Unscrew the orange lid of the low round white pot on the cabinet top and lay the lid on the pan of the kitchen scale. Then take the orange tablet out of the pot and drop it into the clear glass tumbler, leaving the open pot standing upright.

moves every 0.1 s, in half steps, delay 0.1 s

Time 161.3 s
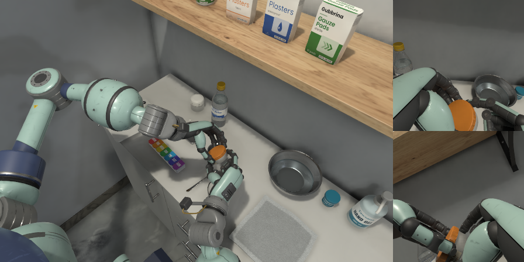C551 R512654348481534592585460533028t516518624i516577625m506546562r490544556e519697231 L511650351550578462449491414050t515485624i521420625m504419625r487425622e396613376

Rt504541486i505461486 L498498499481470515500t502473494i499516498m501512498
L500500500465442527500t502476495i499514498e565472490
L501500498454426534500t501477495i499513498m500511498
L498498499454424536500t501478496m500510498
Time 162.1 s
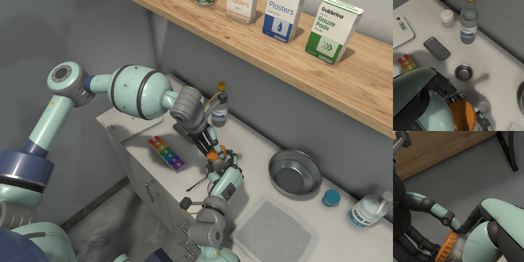C551 R512654348481534592585459533028t516518625i514577625m506546563r490544556e519698231 L511650352550578462543440432050t515485624i521421625m504419625r487426622e418604371

L494498498454424536500i499519497
Rt502541485 L494500498455430533500e551510484
L494500498471456521500
L497498497489484507500t502471493i499516497m500512497
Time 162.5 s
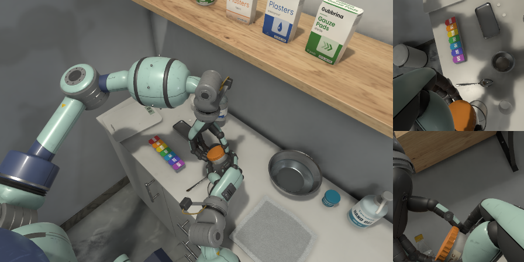C551 R512654348481534592585460533028t516518625i514577625m506546563r490544556e519697231 L511650352550578462577440479050t515485624i521421625m504419625r487426622e425604368

Lt502475495i499514498m500511498
hold
Lt501481497i499510499m500508499
Rt501540485 Lt500493500i500504500m500503500
L497498497502502499500t499500500i500499500m500499500
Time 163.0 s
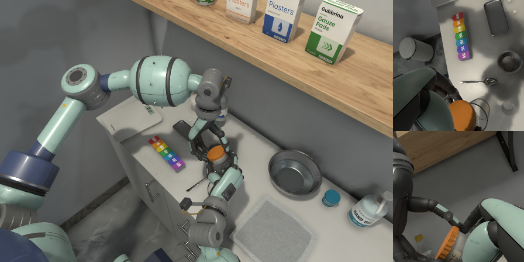C551 R512654348481534592585460533028t516518625i514577625m506546563r490544556e519697231 L511650352550578462578441480051t515486624i521420626m504419626r487426622e425604368

L497498497505506497500t500500499r500499500
L497498497508512494500t500500499i500499500m500499500r500498500
L497498497524536482500i500499500m500499500
L499496498540564470500t499502500i500497500m500497500r500496500e482494505
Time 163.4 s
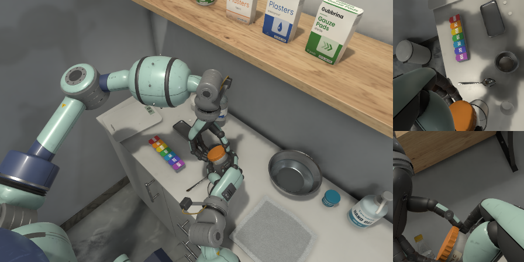C551 R513654348481534592586460532028t513518624i514577625m506546563r490544556e519698231 L511650352550578463571438466055t516488624i521419626m504417626r487424622e423604369

L499496496551580463500t499508501i500494500m500494500r500492500
L497496495554584460500t499511501i500492500m500491500r500487500
Rt504537488i506463488 L497496495554586458500t500507500r500489500
Rt503529492i505471492m500500499r500500499 L499496496554586460500t500502500i500498500m500498500e442526520
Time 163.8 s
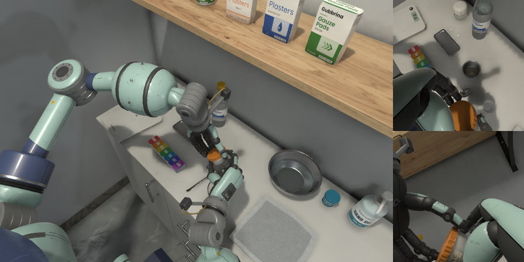C551 R512654348481534592585459532028t513518624i518577625m506546563r490544556e519698231 L511650351550578463516449415073t515497625i522410626m504409626r487412622e412604372

Rt502521496i499479496 L499496496551582461500t500499500
Rt507522495i494478494 L497496495546574464500t500499500m500502500
Rt509527493i499473493 L495500494538560472500
Rt507532491i502470491m500500501r500500501 L497500497527542479500e473526507
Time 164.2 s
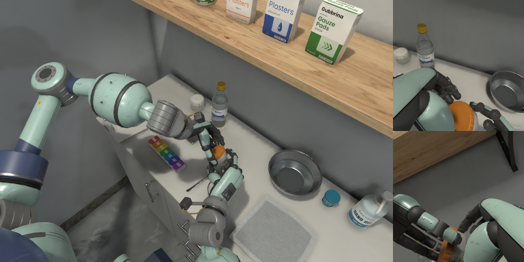C551 R512654348481534592585459532029t513518624i516577625m506546562r490544555e519698231 L511649351550578463463480409071t515497625i522410626m504410626r487410622e398610376

Rt505536489i504466489 L497500497514522487500
Rt504539487i505463487
Rt504541486i505461486 L499498498500502500500
hold
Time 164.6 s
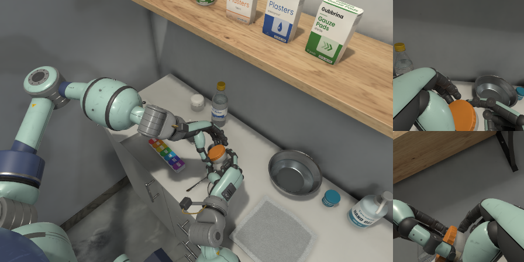C551 R512654348481534592585459532027t512519624i529575626m506546563r490544556e519698231 L511649351550578463449492414071t515496625i522410626m504410626r487410622e395611376

Rt511540486i494461485
Ri507462487 Lt500499500m500502500r500501500
Rt505535489i505469491 Lt500496500i499504500m500505500r500505500
Rt501527493i503477495m500500499r499500499 Lt500492500i499507500m500508500r500508500
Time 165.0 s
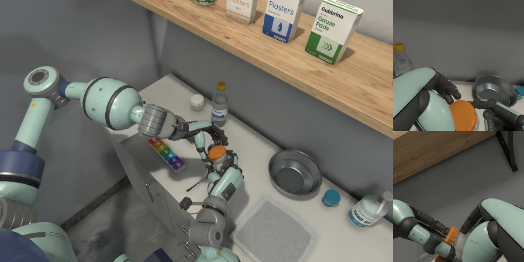C551 R512654348481534592585459532028t518518625i514576625m506546563r490544556e519698231 L511649351550578463449492415070t515496625i521411626m504411626r487411622e395611376

Rt499520496i503483497 Lt500490500i500510500m500510500r500510500
Lt500490500i500510500m500505500r500505500
Rt499520496 Lt500497500i500504500m500501500r500505500
Rt500525494i503478495m500500501 Lt501494500m500503499r500504500
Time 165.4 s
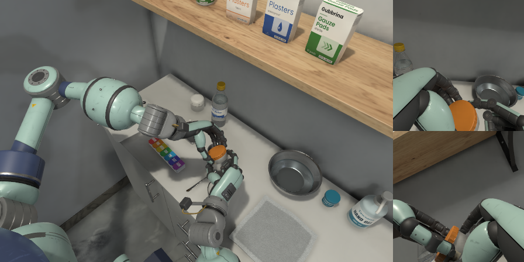C551 R512654348481534592585459532029t517517624i514577625m506546562r489544555e519698231 L511649351550578463449492414054t515488625i521420626m504419626r487420622e395611376

Rt501529493i504474494r501500501 Lt502477496i500511498m500508498
Rt501533491i504470492 Lt503463490i499520496m500513497
Rt502536489i505466490 Lt503460488i499523495m501513496
Rt502539486i505463487 Lt504459487i499526494m501517496r500502500
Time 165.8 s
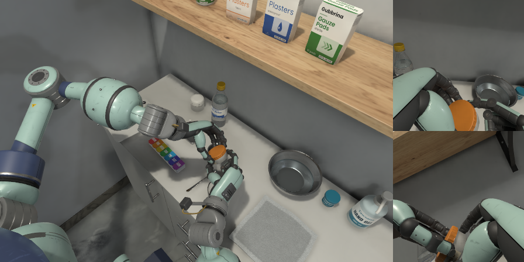C551 R512654348481534592586460532028t516518624i515577625m506546563r490544556e519698231 L511649351550578462449492415050t515485624i521420625m503419626r487424622e395611376

Rt503541486i505461486 Lr500504500
Lt504463489i499524495
Lt504467491i499520496m501515496
Lt503473494i499517498m501512498
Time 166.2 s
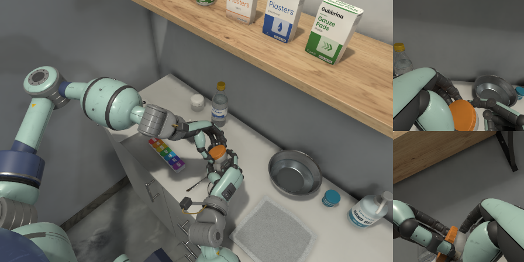C551 R512654348481534592586460532028t515518624i513577625m506546563r490544556e519698231 L511650351550578463449492415050t515485625i522420625m503420626r487427622e395611376

Rt503534490i506468491m500500499 Lt502478496i499514498m501510498
Rt502526494i505476495r499500499 Lt502481497i498512499m501509499
Rt501519496i503482497 L499496498t502483497i498511498m501510498
Rt501521495i501480496 L499496498m501509498
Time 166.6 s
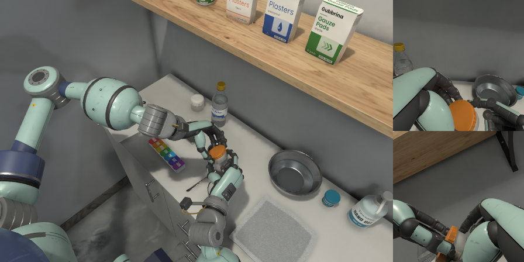C551 R513654348481534592586460532029t515518625i516577625m506546562r490544555e519698231 L511649351550578463449492415051t515486625i521420626m503420626r487427622e395611376

Rt501526494i501475494 Lt502476496i499515498m501511498
Rt502529492i503471492m500500501r500500501 Lt503467492i500519497m501513497
Rt502533490i504467490 Lt503463490i499522496m501514497
Rt502537488i505464488
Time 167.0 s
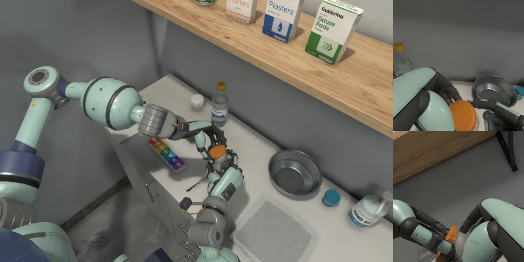C551 R512654348481534592586460532028t516518624i515577625m506546562r489544555e519698231 L511649351550578463449492415050t515486624i522421625m503420626r487427622e395611376

Rt503541486i506460486 L498498499489482507500t503465491i499520496
L498498499470454523500t503467492
Ri507461486 L500496500457432531500t503470493i499518497m501513497
Rt502540485 L500498500454424536500t503473494i498516497m501512497e582470483
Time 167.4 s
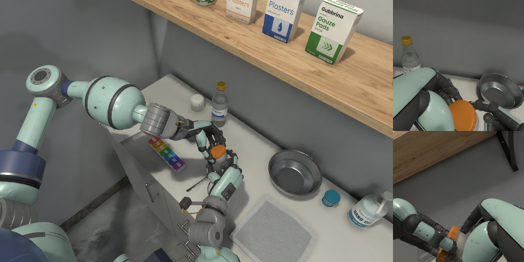C551 R512654348481534592585459533028t516518624i513577625m506546563r489544556e519697231 L511649351550578462469475408050t515486624i522421625m503420626r487427622e403608375

L498498501454424536500t503476495i498514498m501511498
Rt501537488i506463488 L496498501454424536500t502477496i499513498m501510498
Rt501538487i506462487 L496498501454426536500t502478496i499513498
Rt502540486i507460486 L496498501452426536500e568500481
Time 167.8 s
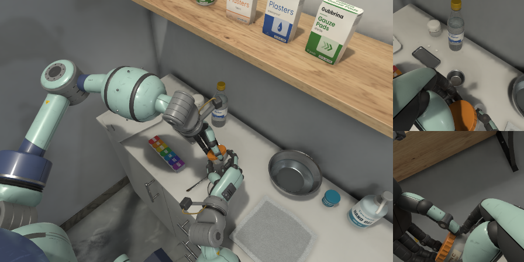C551 R512654348481534592585459533028t516518624i513577625m506546563r489544556e519698231 L511650352550578463536442427051t515486624i521421625m503420626r487427622e416603371

L496498501452424536500t502477496
Rt502537488i505463488 L496498499454424536500t502473494i499516497m501511497
Rt501538487i504462487 L494498498464442529500t503470493i499517497m501512497
Rt502540486i502460485 L496500499481470513500t503469493i499518497m501513497r500502499
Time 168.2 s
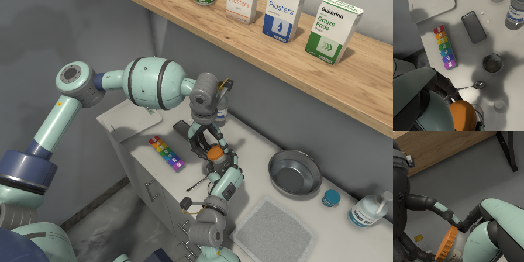C551 R513654348481534592586460532027t514519624i521578626m506546563r489544556e519697231 L511649352550578463574440472050t514486624i521421625m503420626r487427622e424604368

Rt507539486 Lt504467492i498519497r501503499
Rt508537488i505463488
Rt507528492i502470492m500500499r500500499 L497498497500502500500t503468492
Rt506526493i500473493 Lt502470493i499519497
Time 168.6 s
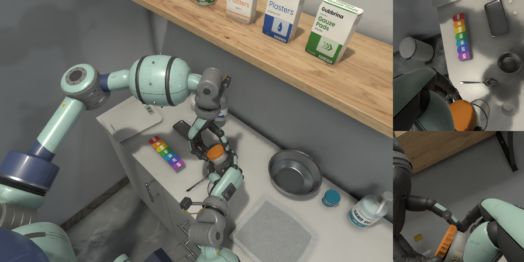C551 R513654348481534592586460532028t513519624i520578626m506546563r489544556e519698231 L511649352550578463578441480050t516485624i521420625m503420626r488428621e425604368

Rt506530492i499469491
Rt506537488i502464488 Lt501472494i499517497m502512497r500501500
Rt505540486i504460486m500500501r501500501 L494494498t501473494
L494490500t501474495i499516498
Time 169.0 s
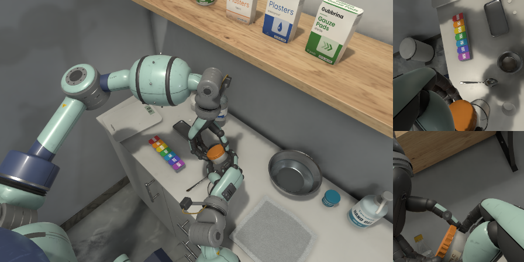C551 R513654348481534592586460532028t516518624i517577625m506546562r489544555e519698231 L511649352550578462578441480050t516486624i521420626m504420626r488428622e425604368

L493490502m501511498
L491490502t500474495r500500499e510498495
L491490502e511492493
L494492500r500501500e512494493
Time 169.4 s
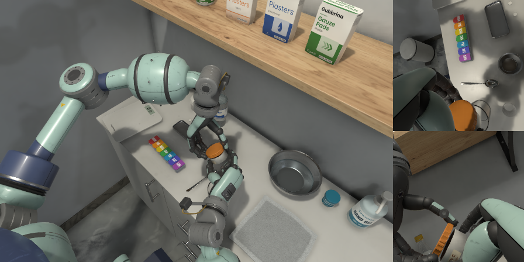C551 R512654348481534592585459532028t516518624i515577625m506546563r490544556e519698231 L510648353550578462578441480051t515486624i521421626m504420626r488428621e423602368

L496494499
Rt503533490i504467490m500500499r500500499
Rt502525494i503475494
Rt501519496i502482496
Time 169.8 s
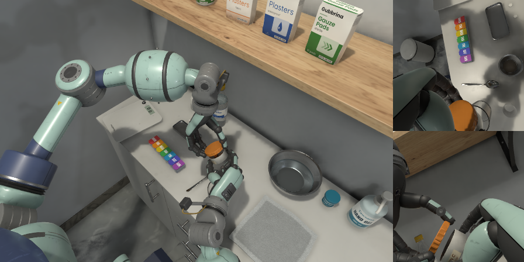C551 R512654348481534592585459532028t516518624i515577625m506546562r490544555e519697231 L509647353550578462578441480051t515486624i521421626m504420626r488428622e423601368

Rt501521496i502479496
Rt502526494i503475494
Rt502530492i504471493m500500501 L497500497
Rt502534490i504468491r500500501
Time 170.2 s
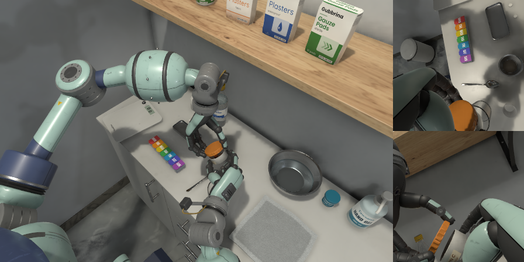C551 R512654348481534592585459532029t516518624i515577625m506546562r490544555e519697231 L509647353550578462578441480051t515486624i521421626m504420626r487428622e423601368

Rt503537488i505464489 L497500497
Rt504541485i506461486
hold
Rt505540486 L494496500
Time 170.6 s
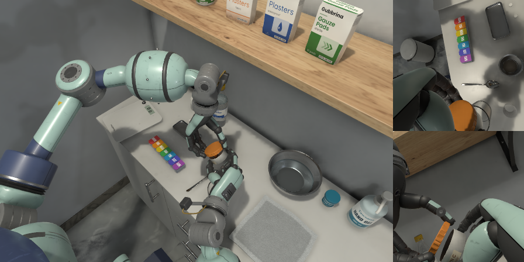C551 R512654348481534592585459532028t515518624i513577625m506546563r490544556e519697231 L509647353550578462578441480051t515486624i521421626m504420626r487428622e423601368

L468488518506510502500e494490498
Rt503537487i507464488 L436480540512522503500e470476502
Rt501530492i505471493m500500499r500500499 L407482562517532505500e443482510
Rt500521495i503479496m500500498 L389494578523538507500
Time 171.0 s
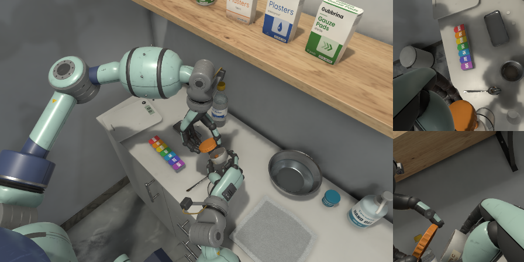C551 R513654348481534592586460532028t516518624i518577625m506546563r490544556e519698231 L501645359544581462576443469051t515486624i521421626m504420626r487428622e413597370

Rt502522495i499477495m500500499 L386516589525540507500
Rt503527493i502473493 L392536591522540509500
Rt504531491i503469491m500500501 L396546592522540509500e429532514
Rt504535489i503465489 L397550593523540507500e428534510
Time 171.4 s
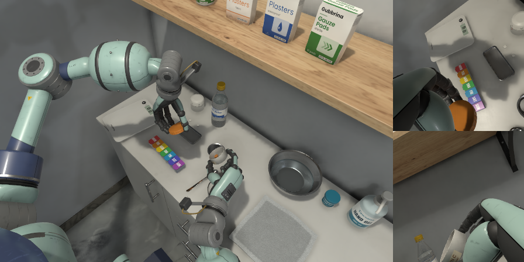C551 R512654348481534592585459532028t514518624i516578625m506546561r490544555e519698231 L477650378530589466565455439051t515486624i521421626m504420626r487428622e393601374

Rt505539487i505462487r500500501 L397550593523540507500e427536506
Rt505541486i507461486 L396550592523540507500e427540501
L396550592525542507500e430540496
L398554591525542507500e427552493
